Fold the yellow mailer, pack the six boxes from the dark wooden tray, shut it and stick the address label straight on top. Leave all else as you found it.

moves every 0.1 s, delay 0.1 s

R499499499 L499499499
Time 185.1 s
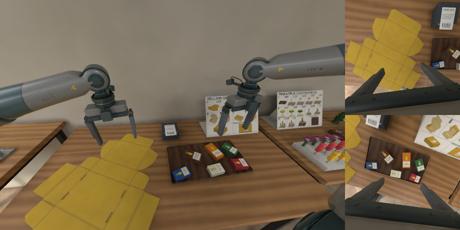C534 R569584350500600500595500530128e635499299 L442588340500600500595500530128e372537293 E483533

E508501
E530505
E562510
E595516
E623520
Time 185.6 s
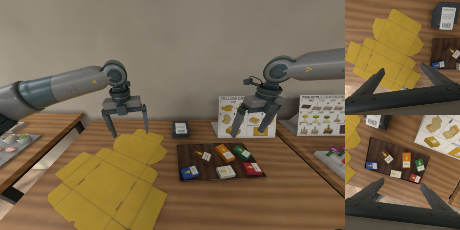C535 R587584339500600500599500515128e644499277 L459587348500600500599500515128e384536312 E491535

E642523
E649524
E644523
E628521
E602516
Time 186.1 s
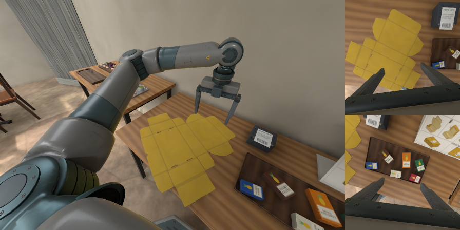C542 R639581251500600500583500444128e639496168 L552585345500600500583500444128e473533371 E534542

E567511
hold
hold
hold
hold
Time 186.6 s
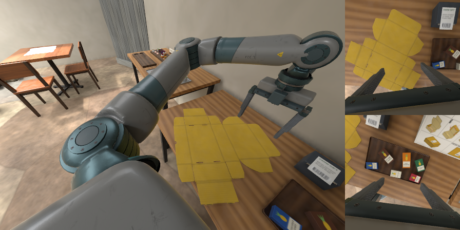C545 R640580210500600500562500422128e615495130 L584584325500600500562500422128e516532373 E552545

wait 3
E491501
E467504
E434509
E401513
E377517
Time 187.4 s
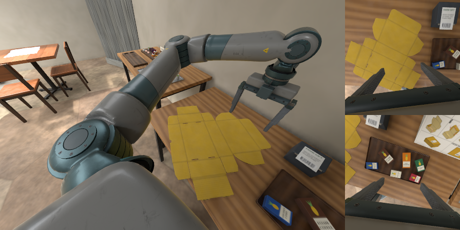C546 R641580233500600500574500433128e630495151 L567583338500600500574500433128e492532374 E542546

E367518
E373517
E395514
E429509
hold
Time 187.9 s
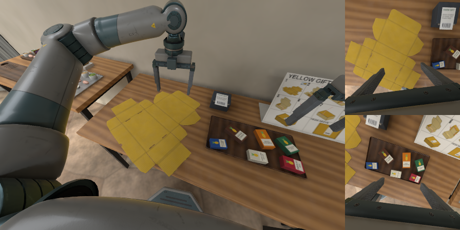C551 R615578314500600500599500487128e652493239 L495582359500600500599500487128e412530346 E508550

hold
hold
hold
hold
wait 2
B499502499
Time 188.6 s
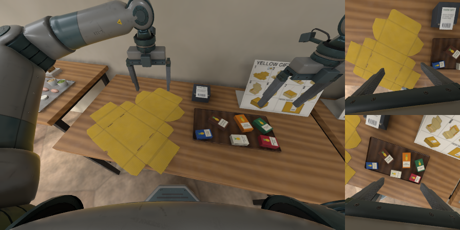C552 R603578329500600500600500500128e650493260 L478581357500600500600500500128e398530333 E500551

B498508496
B495517492
L497499498 B493526488
R496497497 B490533485
B489540481
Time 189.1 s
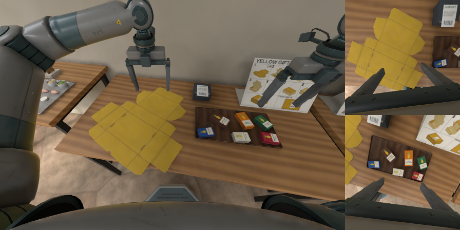C552 R602578328500600500600500500128e650492261 L477581357500600500600500500128e398530333 E500551

B487547478
B486553475
B484558472
B483562470
B483565469
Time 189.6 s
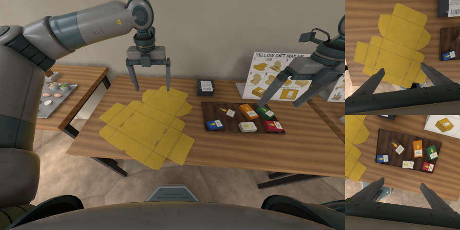C552 R603578328500600500600500500128e652493262 L478582357500600500600500500128e399530333 E500551

B483567469
B482568468
B482568468
B482567469
B483564470
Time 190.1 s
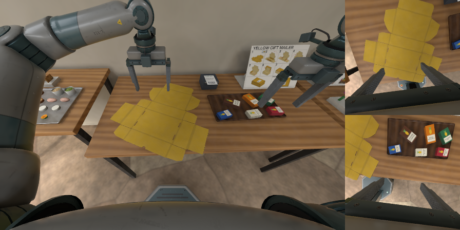C552 R603578329500600500600500500128e653493263 L478581357500600500600500500128e400530333 E500551

B484561471
B485556473
B486551476
B487544479
B489537482
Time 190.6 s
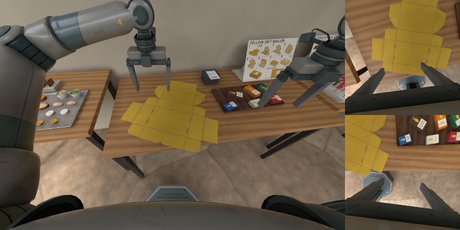C552 R603578329500600500600500500128e651493260 L478582357500600500600500500128e399530334 E500551

B492530486
B494523490
B496514493
hold
hold
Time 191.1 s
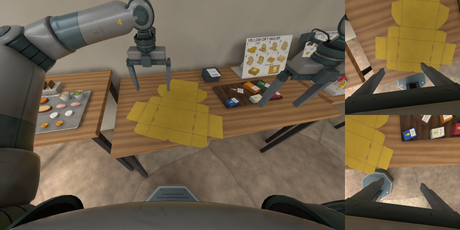C552 R603578329500600500600500500128e651493260 L478582357500600500600500500128e399530334 E500551

hold
hold
hold
hold
hold
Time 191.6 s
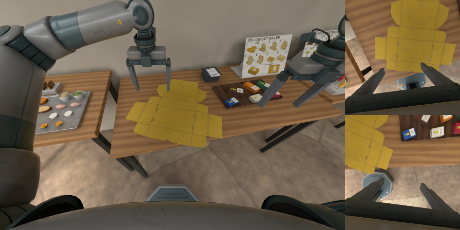C552 R603578328500600500600500500128e650493259 L478581357500600500600500500128e398530333 E500551

L501500498500500499500
L504501497499500498500
L507502495498499497500
L510503493497498495500e501504501
L514504491495498493500e499502500
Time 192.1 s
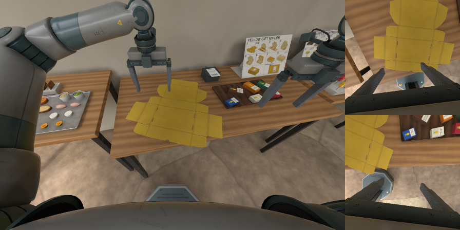C552 R603578328500600500600500500128e650493259 L480582356503600498600497501128e398531334 E500551

L518505488494497491500e499503500
L523506486493496489500e498505500
L526506484492495488500e500507501
L530505482490494486500e500508501
L533503481489493485500e500508501
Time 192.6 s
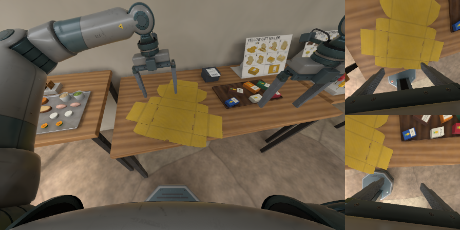C552 R603578328500600500600500500128e650493259 L489585351517598489598484507128e398533334 E500551

L537501479487492483500e497510500
L539498479486491482500e497510500
L542494478484489481500e497511500
L543490479483487480500e497512500
L545486481481485479500e497513500
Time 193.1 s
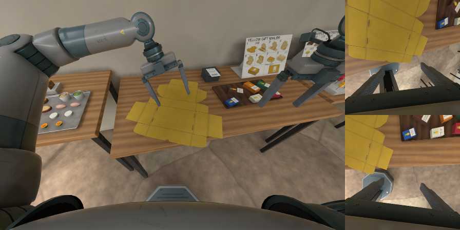C552 R603578328500600500600500500128e650493259 L504584344539589476591466522128e397535334 E500551

L546482483479484479500e497513500
L546477486478482478500e498513500
L546472490477480478500e495515499
L544468494475478478500e496514499
L542465499473477479500e496514499
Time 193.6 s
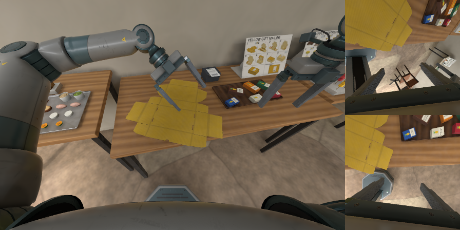C552 R603578328500600500600500500128e650493259 L524576338571562466567454557128e395540333 E500551

L538462505471476480500e497512499
L535460511470475480500e497512499
L530460517468473481500e495511498
L525462523467472482500e495511498
Re499498503 L519465529465472483500e495512498
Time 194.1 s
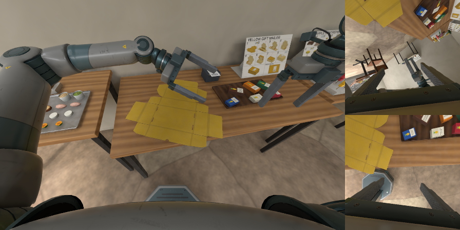C552 R603578328500600500600500500128e650493259 L537562341592531475535469588128e394542333 E500551

L514470534464471484500e495512498
L509475538463471485500e496511499
L504480538463471486500
L499485537462472487500
L496491533461472488500
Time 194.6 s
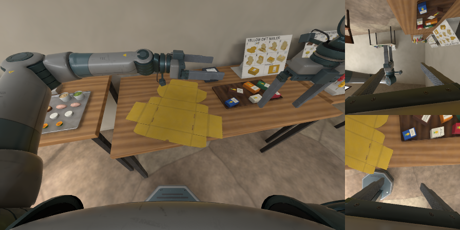C552 R603579328500600500600500500128e650493259 L542552355600506505495515599128e393545332 E500551

L493495529461473489500
L490499525460473490500
L487502523460474490500
L484507523459473491500
L480513525458471492500
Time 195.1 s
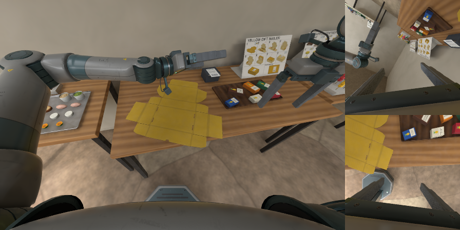C552 R603579328500600500600500500128e650493260 L540551367592503539469566568128e393544332 E500551

L475521529457470493500e510495504
Re499501502 L471529533458469495500e511499505
L468536534459469497500e511503505
Re499497503 L466540531461470499500e512505506
Re500498503 L466545525463472500500e512508505
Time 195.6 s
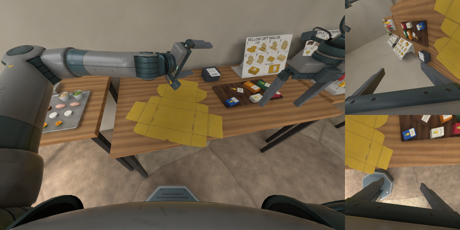C552 R603577329500600500600500500128e650492259 L530559380571527565460591505128e396541334 E500551

Re500497504 L466545518464474502500e511509505
Re500500504 L468547510465477503500e511510505
L470545502466479504500e511510505
L473542495467482505500e512507505
L475539489468484506500e513506505
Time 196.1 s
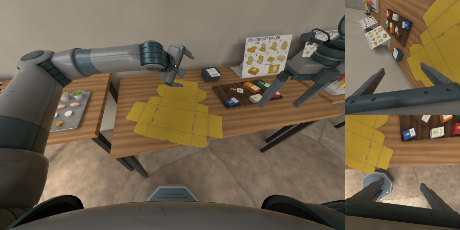C552 R603578328500600500600500500128e650493260 L516580386546565561466576445128e401546336 E500551

L479535483469486507500e515502506
L482531479471488508500e518499507
L484527477473489510500
L486522477475491510500
Re499500503 L488518477477493511500e522490507
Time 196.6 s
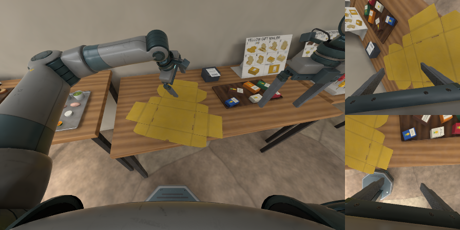C552 R603578328500600500600500500128e650493259 L509593379529589537472544415128e407546338 E500551

L490513478479494511500e521488506
L492509479482495511500e524483506
L493506482484496511500e522484505
L494503484486496511500e524484505
L494501486488497510500e522484504
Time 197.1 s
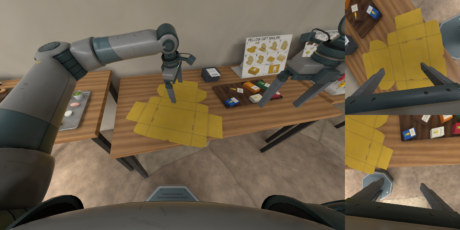C552 R603578328500600500600500500128e650493259 L506597372514598516473519406128e413541340 E500551

L494499488489497509500e520484503
L495498490491497507500e517485502
L495497492493498506500e516489502
L496497494495498505500e512490501
L497497495496499504500e511492501
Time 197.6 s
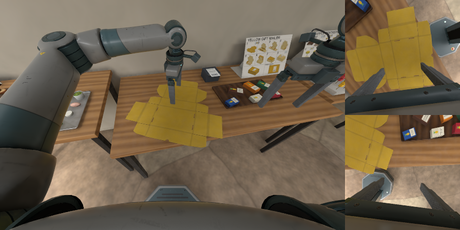C552 R603578328500600500600500500128e650493259 L504597368503600503476504403128e420535341 E500551

hold
hold
L499499498
hold
hold
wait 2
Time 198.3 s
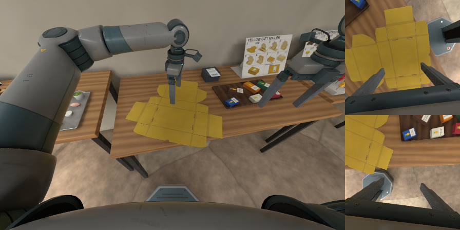C552 R603578328500600500600500500128e650493259 L504597367500600500476500403128e423533341 E500551

L498498498
hold
hold
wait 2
R493500504500512500500
R487501509500525500500
